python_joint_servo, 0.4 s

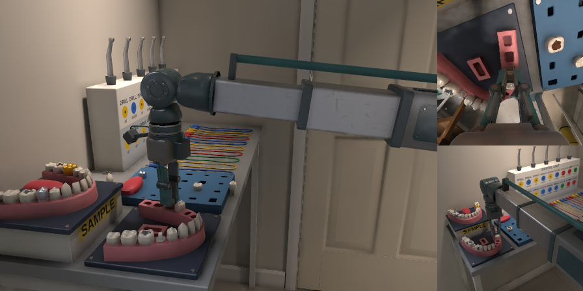R joints -1 95 136 137 0 -96 16, 778 19 917, -1 0 -100, -26 -97 0, 12. Torso joints 584. Base. Camera 538 674 1241, 19 -94 -30, -98 -20 -1
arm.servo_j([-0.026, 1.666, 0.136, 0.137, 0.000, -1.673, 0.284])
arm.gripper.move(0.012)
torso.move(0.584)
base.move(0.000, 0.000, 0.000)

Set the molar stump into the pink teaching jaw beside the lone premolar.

arm.servo_j([-0.025, 1.649, 0.136, 0.137, 0.000, -1.658, 0.284])
arm.gripper.move(0.007)
